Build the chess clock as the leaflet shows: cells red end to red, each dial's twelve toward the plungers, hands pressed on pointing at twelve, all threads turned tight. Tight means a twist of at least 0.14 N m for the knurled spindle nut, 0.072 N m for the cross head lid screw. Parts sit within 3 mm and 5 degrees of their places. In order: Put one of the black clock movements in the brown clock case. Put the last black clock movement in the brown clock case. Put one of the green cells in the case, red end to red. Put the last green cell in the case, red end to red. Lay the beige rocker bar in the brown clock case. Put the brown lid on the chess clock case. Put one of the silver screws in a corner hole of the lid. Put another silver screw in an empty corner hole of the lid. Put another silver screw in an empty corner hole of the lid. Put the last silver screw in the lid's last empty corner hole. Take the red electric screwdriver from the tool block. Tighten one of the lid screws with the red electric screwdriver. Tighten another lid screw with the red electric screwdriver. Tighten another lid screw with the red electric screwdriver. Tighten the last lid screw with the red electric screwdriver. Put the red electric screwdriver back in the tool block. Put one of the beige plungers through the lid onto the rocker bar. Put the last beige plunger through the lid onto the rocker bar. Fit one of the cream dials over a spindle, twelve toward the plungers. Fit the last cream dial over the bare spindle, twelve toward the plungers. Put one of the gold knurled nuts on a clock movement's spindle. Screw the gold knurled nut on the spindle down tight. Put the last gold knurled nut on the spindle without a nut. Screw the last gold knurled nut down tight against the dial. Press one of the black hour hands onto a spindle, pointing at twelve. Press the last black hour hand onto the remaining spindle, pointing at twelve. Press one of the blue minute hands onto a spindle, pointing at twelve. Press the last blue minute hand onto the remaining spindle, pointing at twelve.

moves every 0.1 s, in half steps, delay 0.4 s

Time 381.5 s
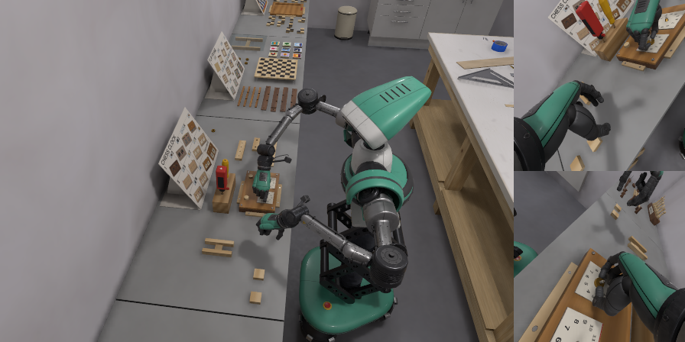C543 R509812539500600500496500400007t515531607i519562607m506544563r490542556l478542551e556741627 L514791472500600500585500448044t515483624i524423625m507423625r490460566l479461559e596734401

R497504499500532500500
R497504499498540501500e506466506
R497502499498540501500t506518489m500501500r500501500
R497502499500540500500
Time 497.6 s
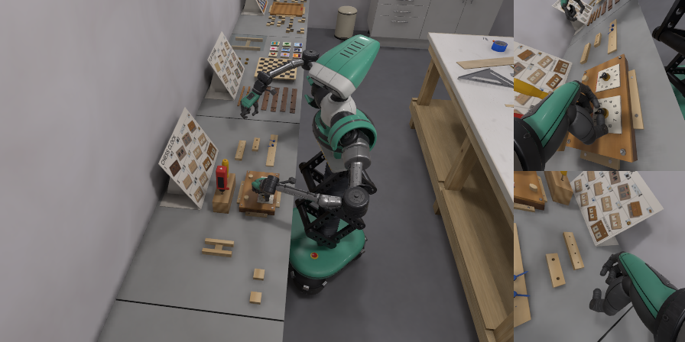C543 R488789665500600500420500440016t517525607i517569608m506543574r490541566l478539560e569741737 L508811541498600507532507406003t517467606i518442608m507457574r491460565l479461559e591758485

Lt501498499i501503499r500500497l501499498
Lm500500497l500500498
Lr499499498l500500498
Lm500500498
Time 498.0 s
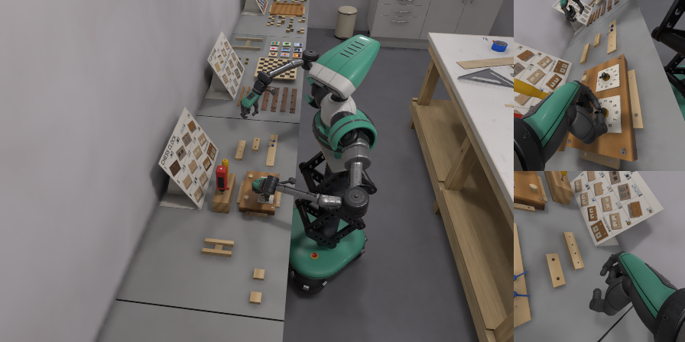C543 R488789665500600500420500440016t517525607i517569608m506543574r490541566l478539560e569741737 L508811541498600507533507406003t517467606i518443608m507457572r491460564l479461558e591758485

Lt500499499i500502499
Lt500497499i500503498
Lt501491495i501509494r500500499
L500502500t502484491i503515490m500499498r500500498l500499498
L500504500t503480488i504518488m500500497r500500497
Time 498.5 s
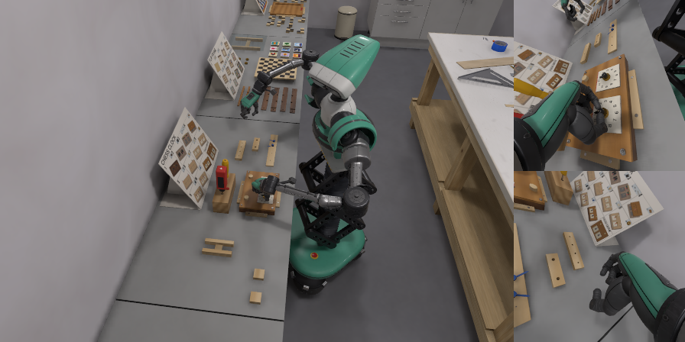C543 R488789665500600500420500440016t517525607i517569608m506543574r490541566l478539560e569741737 L508811541498600507533507406002t518466606i519443608m507457570r490459562l479460556e592758485

Lm500500497l501499498
Lt503480488m500500497r500499497l500499498
Lm500500497l500499498
Lm500499498r500499498l500499498
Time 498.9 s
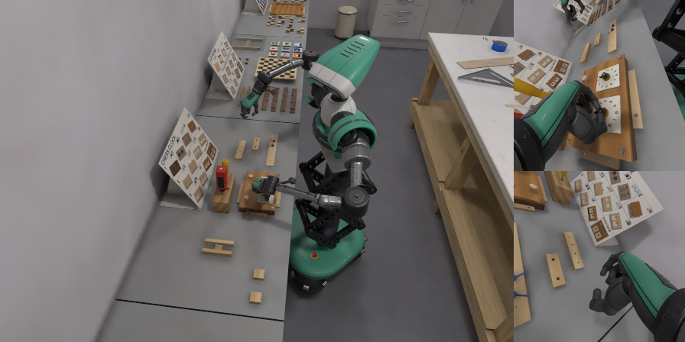C543 R488789665500600500420500440016t517525607i517569608m506543574r490541566l478539560e569741737 L508811541498600507533507406001t517466606i519443607m507456567r490459560l478459554e592758485

hold
hold
Lm500499499r500499499
hold
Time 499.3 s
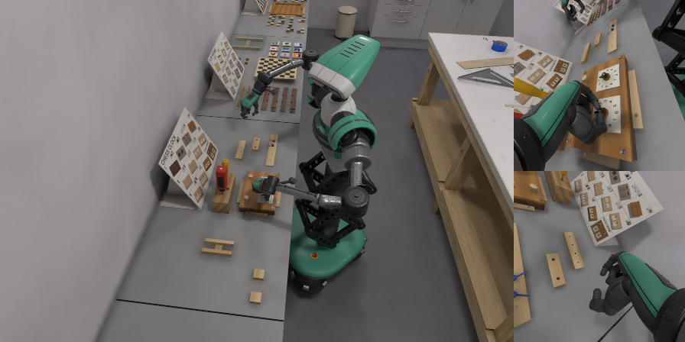C543 R488789665500600500420500440016t517525607i517569608m506543574r490541566l478539560e569741737 L508811541498600507533507406002t517466606i519443607m507455563r490457556l478458551e592758485

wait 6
L500508500
L500512500
L500514500
L500518500
hold
L501518502
hold
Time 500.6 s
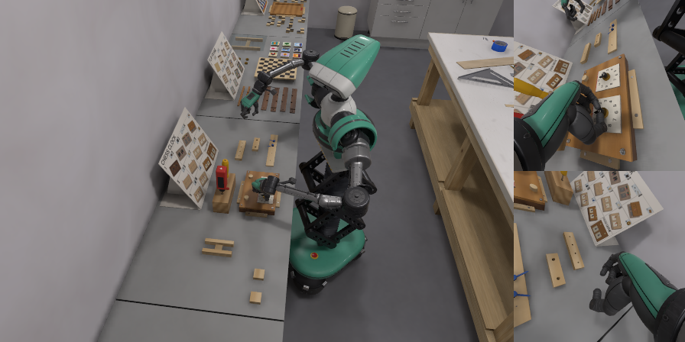C543 R488789665500600500420500440016t517525607i517569608m506543574r490541566l478539560e569741737 L508811541498600507533508406002t517466606i519443607m507455563r490457556l478458551e592758485

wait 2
L501510502
L501504502
L501500502
L501496502
L501496502
L501496502t502484491i503515491
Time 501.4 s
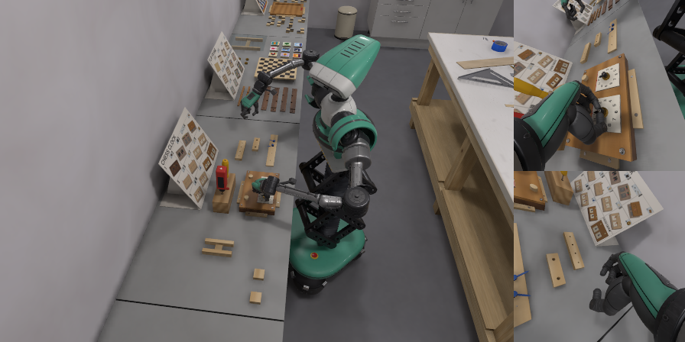C543 R488789665500600500420500440016t517525607i517569608m506543574r490541566l478539560e569741737 L508811541498600507533507406002t517466606i519443607m507455563r490457556l478458551e591758485

L501498502t501494497i501505497
Lt500501500i500499500
hold
L501496502t500502500i500498500
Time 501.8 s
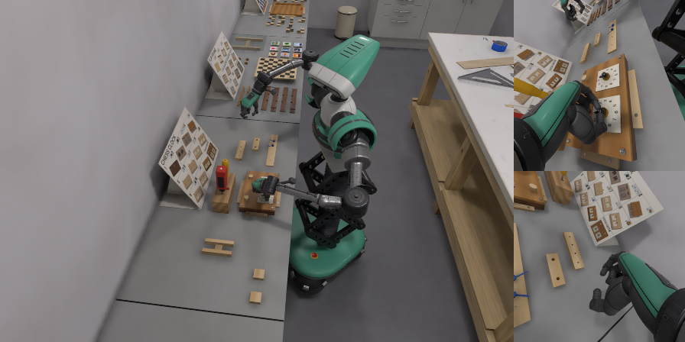C543 R488789665500600500420500440016t517525607i517569608m506543574r490541566l478539560e569741737 L508811541498600507533507406002t517466607i519444608m507455563r490457556l478458551e592758485

L501480509t500503499i499497499
L503462524t500506499i499493499m500501502r500501501l500501501e494488499
L505458562i499494500m500501505r500502504l500500503e484496500
L511464601t500501500m500500506r500501503l500501504e465510508
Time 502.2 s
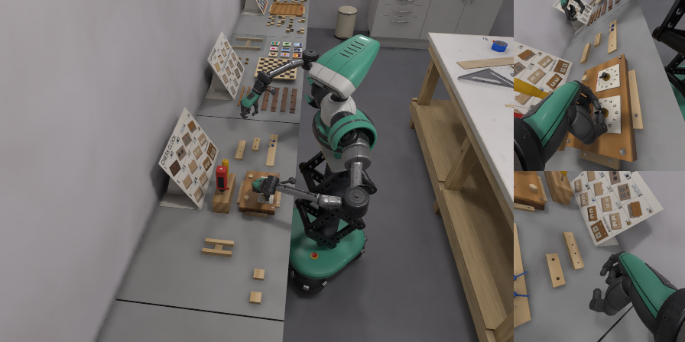C543 R488789665500600500420500440016t517525607i517569608m506543574r490541566l478539560e569741737 L508811541498600507533507406004t517468607i519442608m507455563r490457556l478458551e592758485

L513476628497498499500m499500506r500501506l501503504e447528516
L511482636496496498500m499500505r500501505l501502504e432532523
L512490638497496499500m500501505r500501505l501501503
L513496640497496499500m500500502r500500502
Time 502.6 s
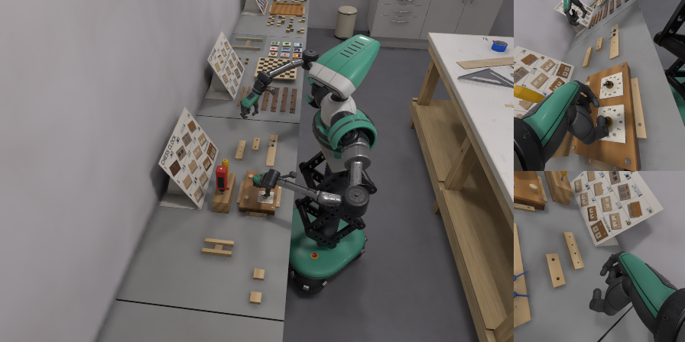C543 R488789665500600500420500440016t517525607i517569608m506543574r490541566l478539560e569741737 L509803553498600507533507406012t517473606i518436608m507456567r490459559l478459554e588758485

L513500640496494500500m500500502r500500502l500500502
L511504641496494500500m500500501
L511508641497496499500
L513514640497496499500
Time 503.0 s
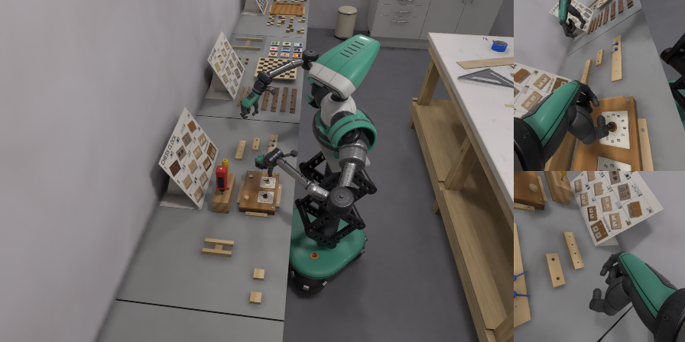C543 R488789665500600500420500440016t517525607i517569608m506543574r490541566l478539560e569741737 L511801578499600505535505406011t517472606i517435608m506456573r490460565l479461558e572765492

L512518638497496499500
L513524635497496499500e430522611
L511532625e445518606
L509538610
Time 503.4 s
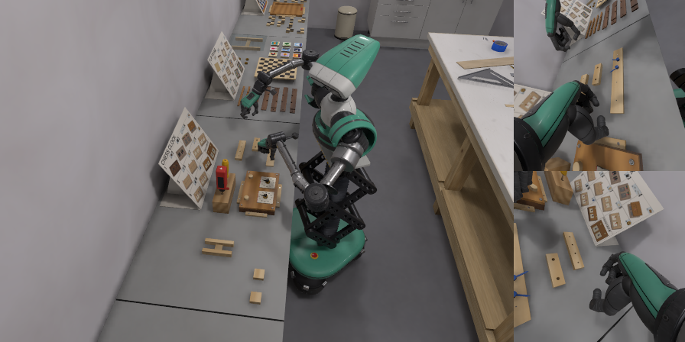C543 R488789665500600501420500440016t517525607i517569608m506543574r490541566l478539560e569741737 L514802611500600501538501408011t517472606i517435608m506456574r490460566l479461560e552773510

L507538580500498500500
L504534549
L502520522
hold
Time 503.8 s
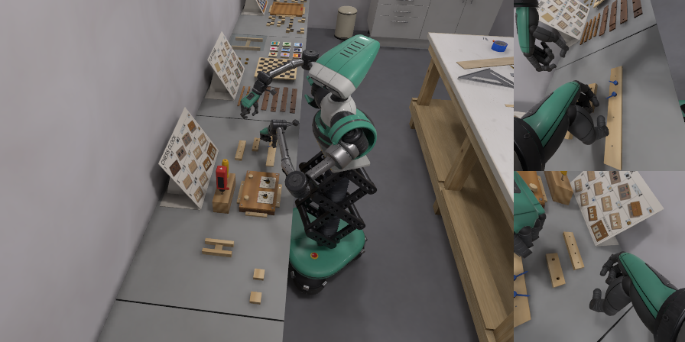C543 R488790665500600500420500440016t517525607i517569608m506543574r490541566l478539560e569741737 L517808637500600500540499408011t517472606i517435608m506456574r490460566l479461560e540777532

hold
hold
hold
L499512498507500503500
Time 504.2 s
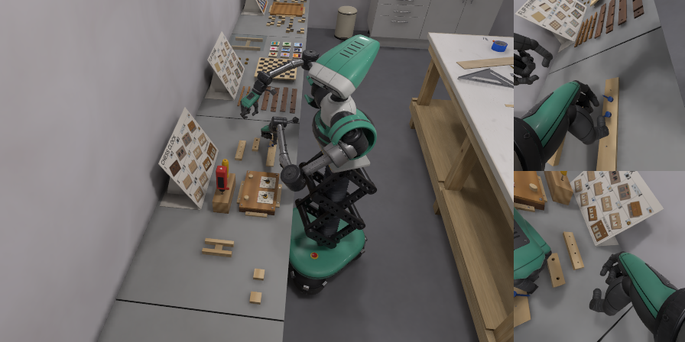C543 R488789665500600500420500440016t517525607i517569608m506543574r490541566l478539560e569741737 L518812644500600499540499409011t517472606i517435608m506456574r490460566l479461560e539779539

L501524497510502505500
L502530496510502505500
L503528498509500504500
L502528499
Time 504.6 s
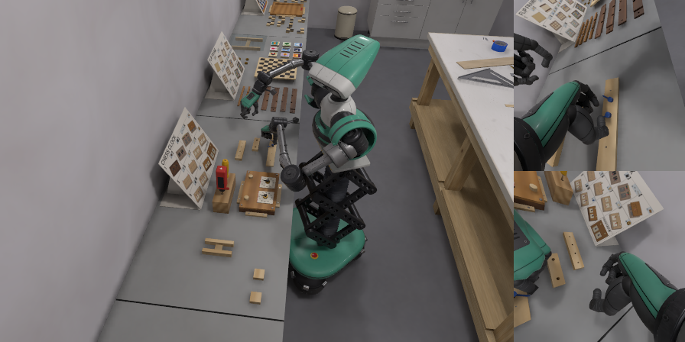C543 R488789665500600500420500440016t517525607i517569608m506543574r490541566l478539560e569741737 L518812644500600500540500409011t517472606i517435608m506456574r490460566l479461560e540780538

L500526500
L499518498
hold
hold
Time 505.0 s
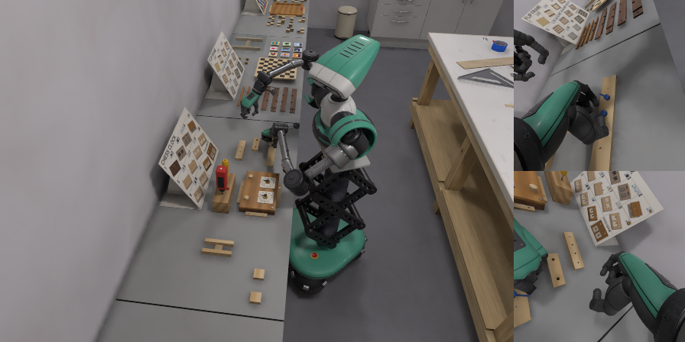C543 R488789665500600500420500440016t517525607i517569608m506543574r490541566l478539560e569741737 L518819644497600507540508409011t517472606i517435608m506456574r490460566l479461560e544784534

Lt500501502
Lt500499502i500503500
L500504500t500497502i500505500
L500502500t501496501i501505500
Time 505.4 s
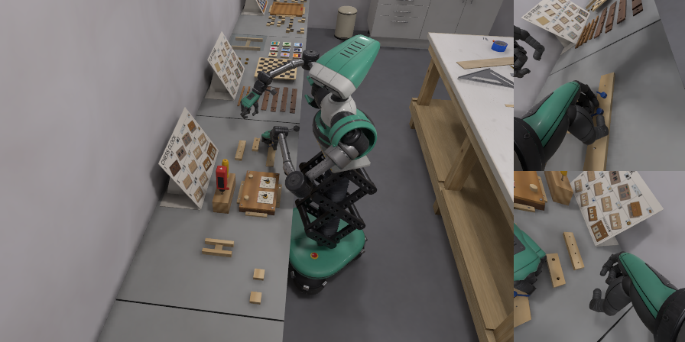C543 R488789665500600500420500440016t517525607i517569608m506543574r490541566l478539560e569741737 L518820644497600507540508409010t517470605i517435608m506456574r490460566l479461560e544784534

Li501505500
Li500504500
Lt500499501i500503500
Lt500501500i500501499m500500499r500500499l500500499
Lm500500497r500500497l500500498
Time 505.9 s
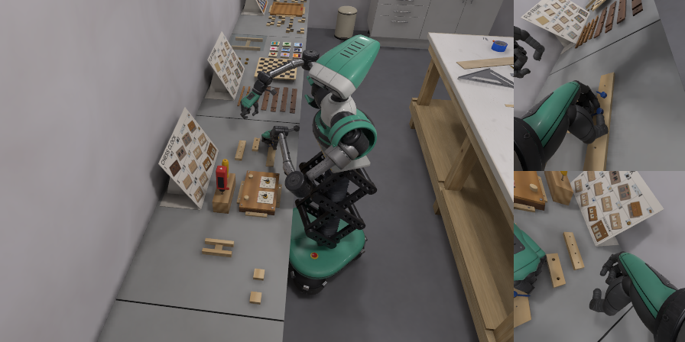C543 R488789665500600500420500440016t517525607i517569608m506543574r490541566l478539560e569741737 L518820643497600507540508409003t518467605i519441608m506456574r490460566l479461560e544784534

L500502500t500499500i500503499l501500497
Lm500500497r500500497
Li500502500r500499498l500499498
hold
Lm500500499
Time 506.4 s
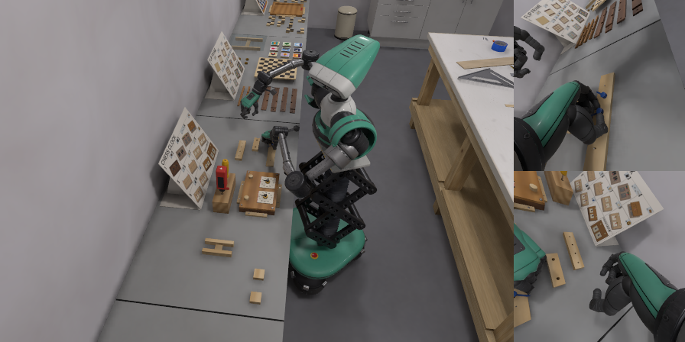C543 R488789665500600500420500440016t517525607i517569608m506543574r490541566l478539560e569741737 L518820644497600507540508409003t517467605i518442607m506456572r490460564l479461558e544784534

hold
hold
hold
L500500500
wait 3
L500498500
L500496500
L500494500
L500490500
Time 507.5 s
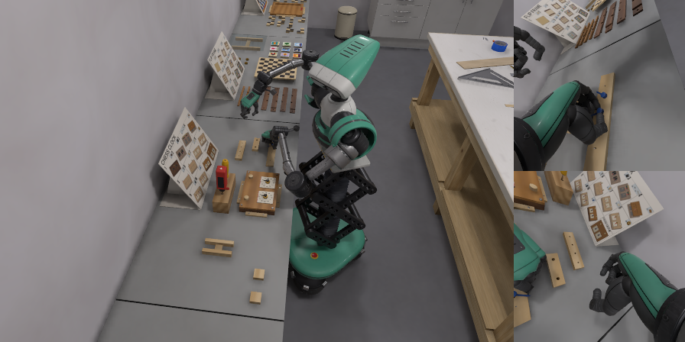C543 R488789665500600500420500440016t517525607i517569608m506543574r490541566l478539560e569741737 L518820644497600507540508409002t517466606i518442608m506456569r490459562l478460556e544784534

L500486500
L500482500
L500478500
L500472496
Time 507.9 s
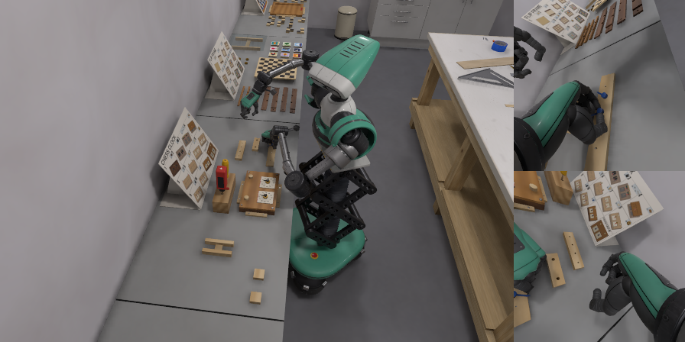C543 R488789665500600500420500440016t517525607i517569608m506543574r490541566l478539560e569741737 L518819644497600507540508409002t517466606i518442608m506456569r490459562l478460556e544784534

L499460475500502500500
L495448447500504500500
L492448414500506500500
L491454390500510500500e532460403
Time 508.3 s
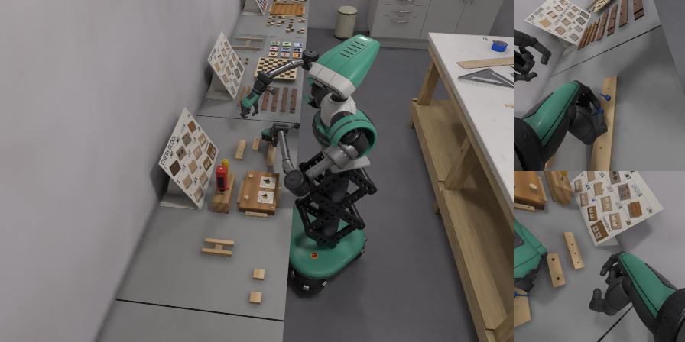C543 R488789665500600500420500440016t517525607i517569608m506543574r490541566l478539560e569741737 L518815643497600507540508409002t517466606i518442608m506456569r490459562l478460556e543783534

L491464374500514500500
L491472370500516500500
L490480368499516498500
L488484369499516498500
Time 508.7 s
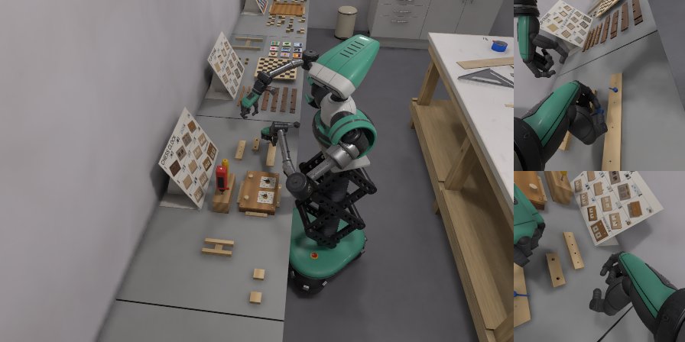C543 R488789665500600500420500440016t517525607i517569608m506543574r490541566l478539560e569741737 L516804624496600508535509407002t518466606i518442608m506456569r490459562l478460556e546776520

L490490368499518498500
L488496366499518498500
L488500366499518498500
L487502367501516497500
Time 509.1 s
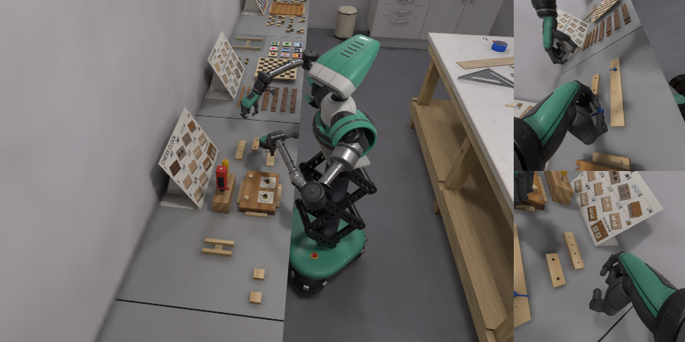C543 R488789665500600500420500440016t517525607i517569608m506543574r490541566l478539560e569741737 L514800600497600508526508404002t518466606i518442608m506456569r490459562l478460556e560769501

L488508366501514497500
L488514369499512498500
L490518380499510498500e539478483
L490522396499506498500e528482488
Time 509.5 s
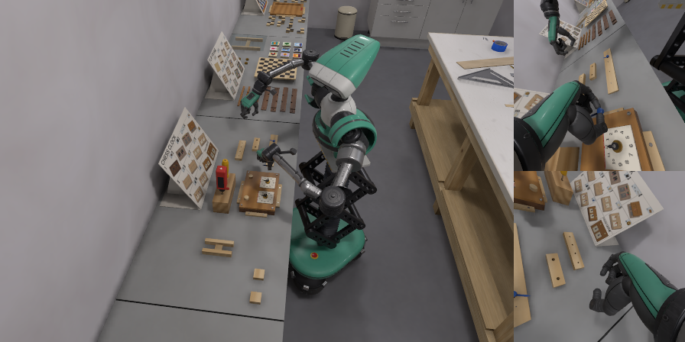C543 R488789665500600500420500440016t517525607i517569608m506543574r490541566l478539560e569741737 L511800573498600508514508401002t518466606i518442608m506456569r490459562l478460556e575763490

L491522421
L495522449
L498512473
hold
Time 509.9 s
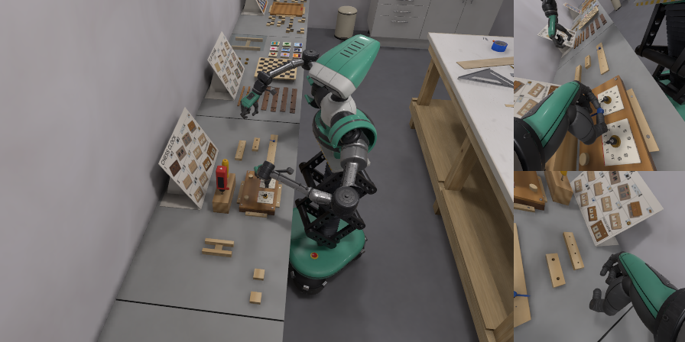C543 R488789665500600500420500440016t517525607i517569608m506543574r490541566l478539560e569741737 L509803548499600508507508401002t518466606i518442608m506456569r490459562l478460556e584759486

hold
hold
hold
hold
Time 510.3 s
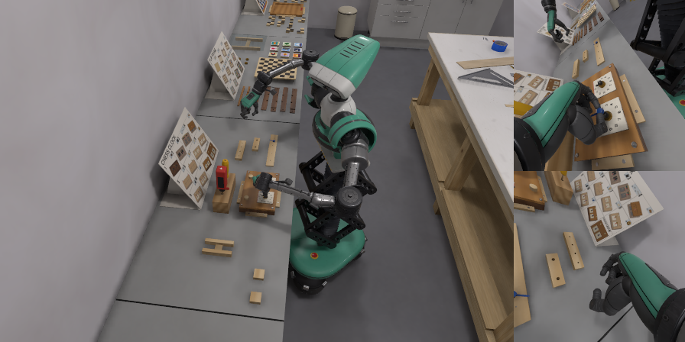C543 R488789665500600500420500440016t517525607i517569608m506543574r490541566l478539560e569741737 L508806541500600508507508401002t518466606i518442608m506456569r490459562l478460556e585758486

L499500503
hold
hold
hold
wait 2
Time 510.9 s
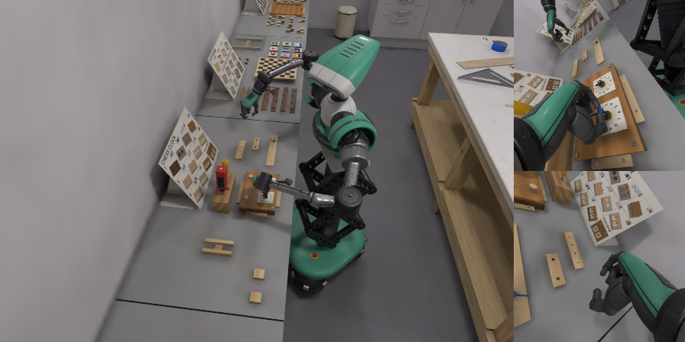C543 R488789665500600500420500440016t517525607i517569608m506543574r490541566l478539560e569741737 L508806542500600508507508401002t518466606i518442608m506456569r490459562l478460556e585758486

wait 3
L499502498500500507500
L496506498500500512500
L497510499500500512500
L499510498500498507500
L499510498500498504500
L500510500501500502500
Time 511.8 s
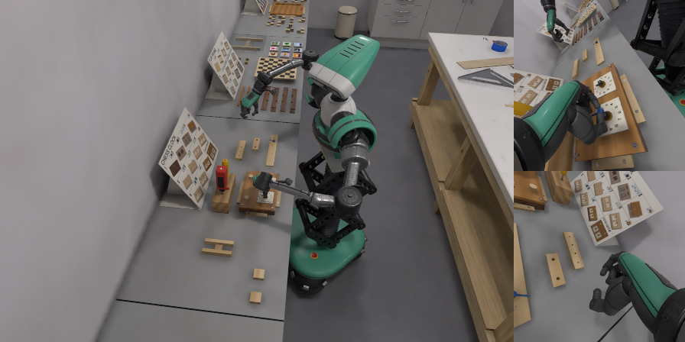C543 R488789665500600500420500440016t517525607i517569608m506543574r490541566l478539560e569741737 L508807542496600508507508401002t518466606i518442608m506456569r490459562l478460556e586758486

L500508500
hold
hold
hold
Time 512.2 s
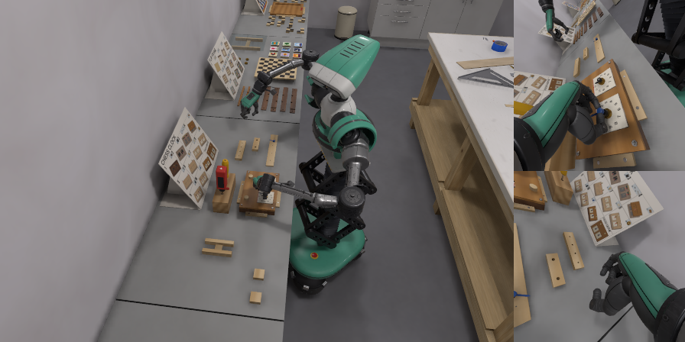C543 R488789665500600500420500440016t517525607i517569608m506543574r490541566l478539560e569741737 L507809541492599508507508401002t518466606i518442608m506456569r490459562l478460556e588758485

hold
L500500500500502500500i500501500
Li500501500
L498498501500500496500t500501500i500499500
L501498502499500491500t500502501i500498500
L501496502501500490500t500503500i500497500
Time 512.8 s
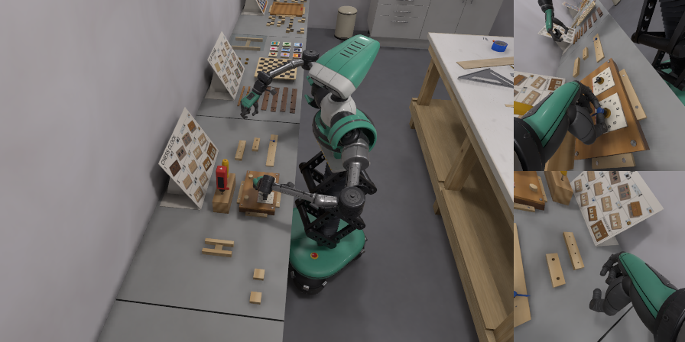C543 R488789665500600500420500440016t517525607i517569608m506543574r490541566l478539560e569741737 L507809541492599508506508401002t518466606i518442608m506456569r490459562l478460556e588758485

L501496502501500490500
Lt500502500
Lt500497500i500504499m500500505r500501504l501501504
Lt500495500
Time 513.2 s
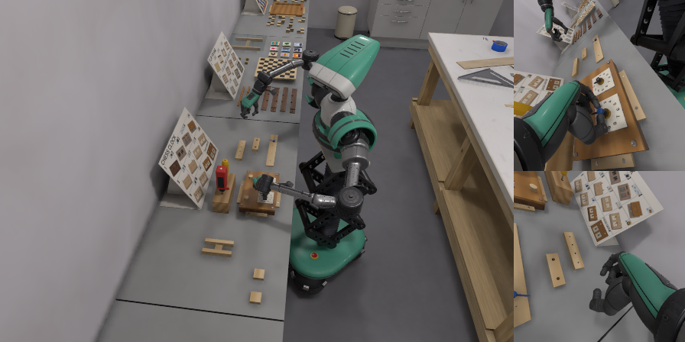C543 R488789665500600500420500440016t517525607i517569608m506543574r490541566l478539560e569741737 L508809541498600508507508401006t518469606i518440608m506456569r490459562l478460556e586759486

L500498500500502500500l500501503
L500500500t500499499i500501499m500500501
L500500500500500500500m500500498r500499498l500500498
Lt500499499i500502499m500500497r500500497
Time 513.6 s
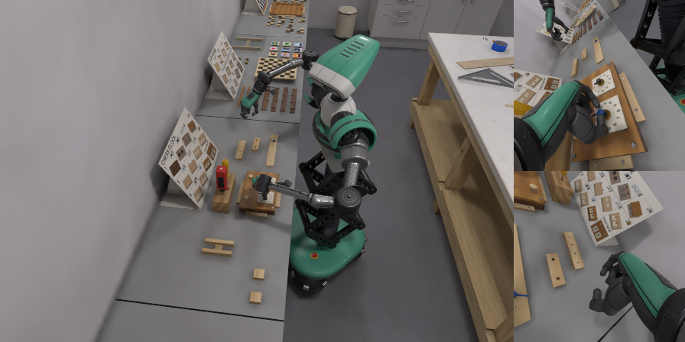C543 R488789665500600500420500440016t517525607i517569608m506543574r490541566l478539560e569741737 L508809542499600508507508401004t517468606i518442608m507457573r490460565l479461559e585759486

Lm500500497l501499498
Lm500500497r500500498l500499498
hold
hold
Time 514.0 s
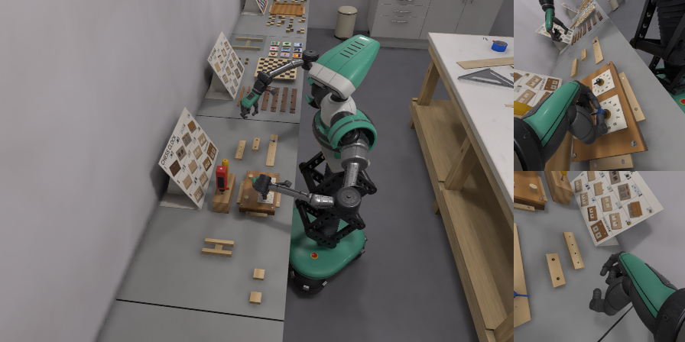C543 R488789665500600500420500440016t517525607i517569608m506543574r490541566l478539560e569741737 L508809542500600508507508401003t517467606i518443607m507456572r490459564l479461558e585760486

L501502502t501494498i501506498
Lt502487494i503512494m500500499r499499498l500500499
L501504502t503480489i504517489m500500497l500499498
Lt503480488r500500497
Lt504479487i502518487m500500497r500499497l501499498
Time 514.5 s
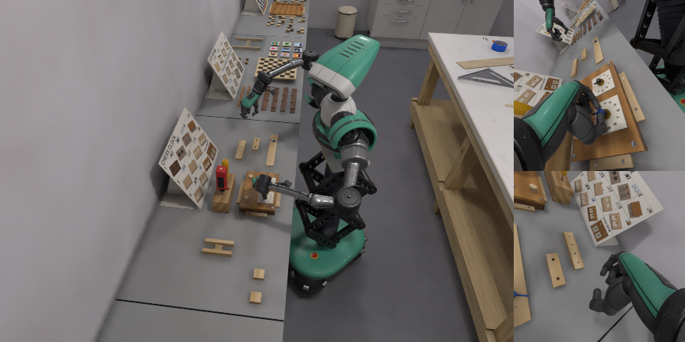C543 R488789665500600500420500440016t517525607i517569608m506543574r490541566l478539560e569741737 L508809542500600508507508401002t517467606i519443607m507456569r490460562l478460556e585760486

L500506500i504518488m500500497l501499498
Lr500499498l500499498
hold
Lm500499499r500499498l500500499
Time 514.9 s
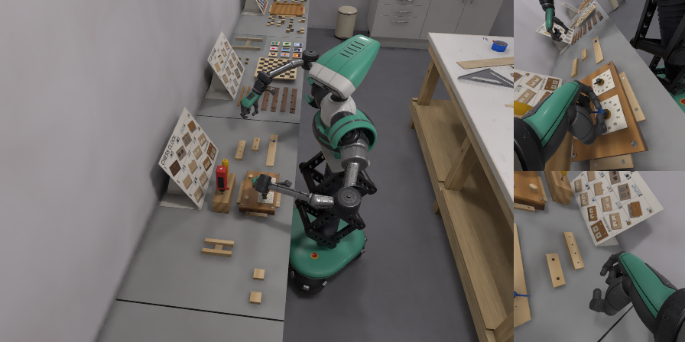C543 R488789665500600500420500440016t517525607i517569608m506543574r490541566l478539560e569741737 L508809542499600508507508401001t517466606i519444607m507456566r490459559l478459554e585760486

hold
hold
hold
hold
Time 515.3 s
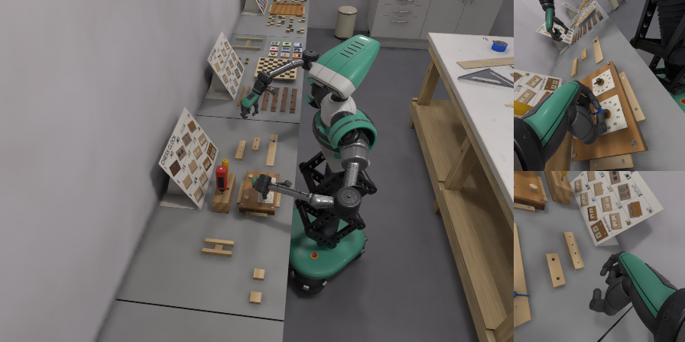C543 R488789665500600500420500440016t517525607i517569608m506543574r490541566l478539560e569741737 L508809542499600508507508401001t517466606i519444607m507456563r490457556l478458552e585760486

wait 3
L501506502500492500500
L503506501500482500500
L503506501500478500500
L501506502500480500500
hold
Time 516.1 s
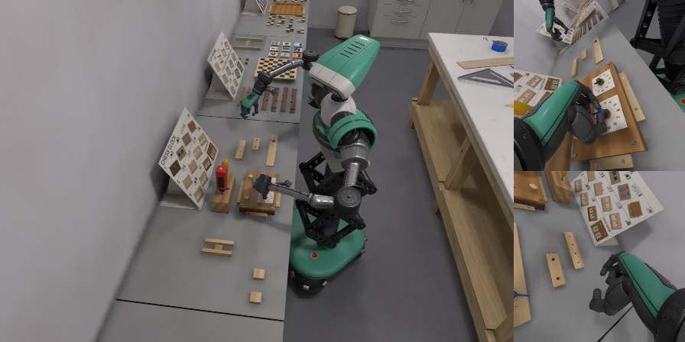C543 R488789665500600500420500440016t517525607i517569608m506543574r490541566l478539560e569741737 L507809541499600508510508401001t518466606i519444607m507455563r490457556l478458551e585759486

hold
L501506502
hold
hold
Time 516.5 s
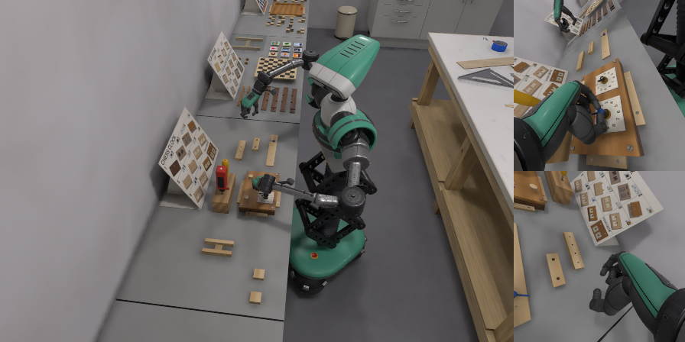C543 R488789665500600500420500440016t517525607i517569608m506543574r490541566l478539560e569741737 L507809541498600508521508403001t517466606i519444607m507455563r490457556l478458551e589758485

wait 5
L501508502
L501510502
L501514502
L501516502
L501518502
hold
hold
hold
L501516502
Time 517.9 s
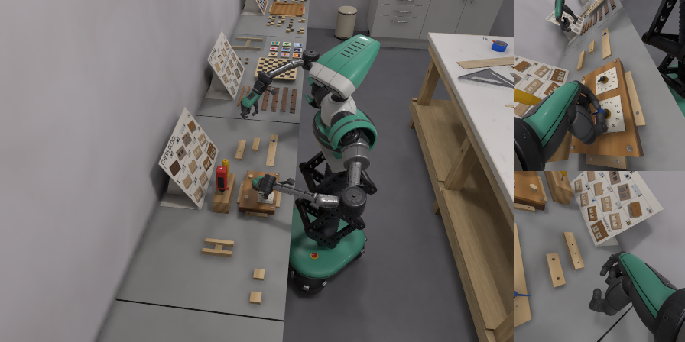C543 R488789665500600500420500440016t517525607i517569608m506543574r490541566l478539560e569741737 L507809541498600508521508403001t518466606i519444607m507455563r490457556l478458551e589758485

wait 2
L501510502
L501504502
L501498502
L501496502
L501494502
Lt502484491i503515491
L501496502t501494497i501505497
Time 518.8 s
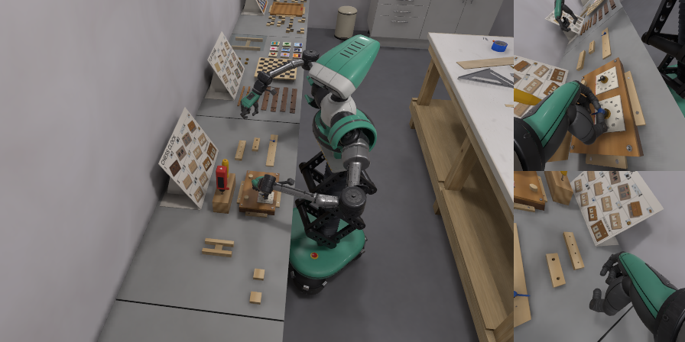C543 R488789665500600500420500440016t517525607i517569608m506543574r490541566l478539560e569741737 L507809541498600508521508403001t518466607i519444608m507455563r490457556l478458551e589758485

L501498502t500501500i500499500
Li500498499
L502496503t500502500i500497500
L502482511t500503500i499497500
L503468524t500506499i499493500m500500502r500501501l500501501
L506472560499504498500t500506499m500501506r500503503l500500503
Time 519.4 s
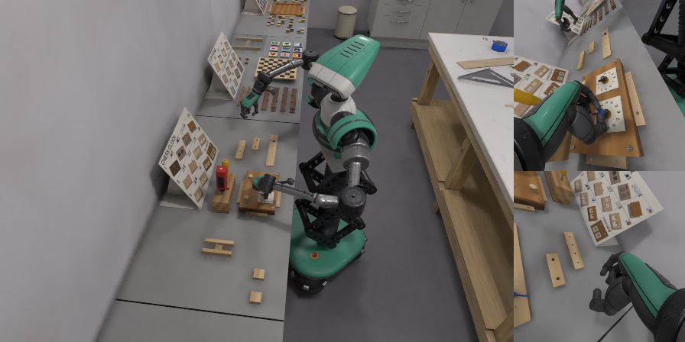C543 R488789665500600500420500440016t517525607i517569608m506543574r490541566l478539560e569741737 L508808541498600508521508403002t517467607i519444608m507455563r490457556l478458551e589758485

L510484597499512498500t500501499m500502507r500502506l500501504e456516513
L511496622497520499500m500501507r500501504e436528523
L511500629497526499500m500500505r500500503l501503504e422536534
L513506633497532499500t500499500r500500502l501502503e411540545
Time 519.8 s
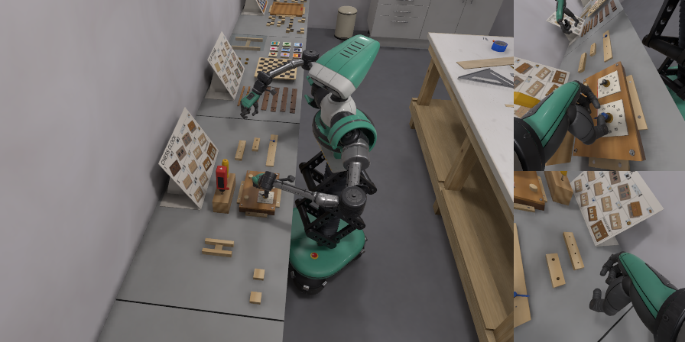C543 R488789665500600500420500440016t517525607i517569608m506543574r490541566l478539560e569741737 L508804547498600508520508402012t517473607i518437608m507456566r490459557l478459553e587758485

L513506633497536499500r500500502l501501503e403536557
L513508633496536500500m499500501r500500502e402532569
L513508633497536502500r500500502e404528580
L514510634497538502500r500500502l500500501e408522591
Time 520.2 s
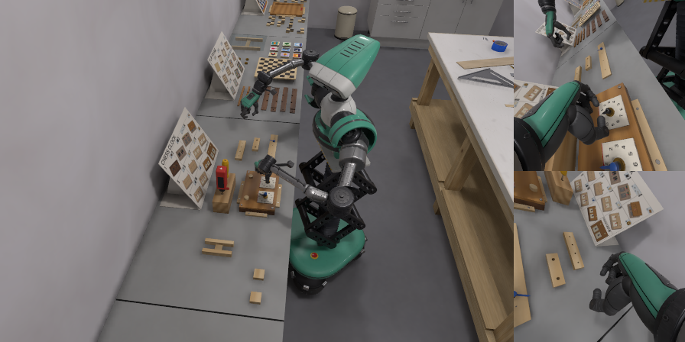C543 R488789665500600500420500440016t517525607i517569608m506543574r490541566l478539560e569741737 L511803570500600506506506400011t517472606i518435608m507457573r490460562l478461557e571765492

L513512633498538501500e413518603
L512514634498536501500e422512611
L513516633498534501500e434508618
L513514633499530503500e444502623
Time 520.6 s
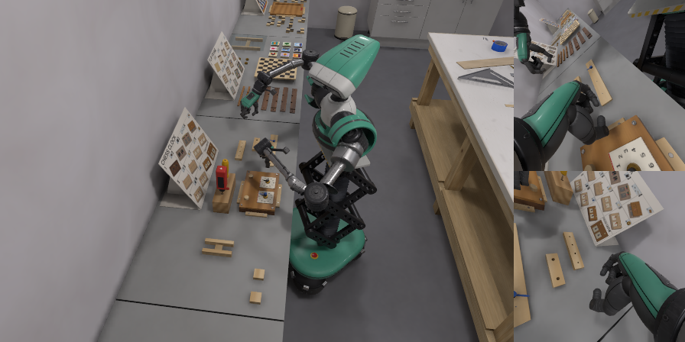C543 R488789665500600501420500440016t517525607i517569608m506543574r490541566l478539560e569741737 L514805598501600503479503402011t517472606i518435608m506457574r490460565l479461559e551770509

L514516630499526503500
L513518621499518503500
L509514607501510502500e480486597
L507512580e484474566
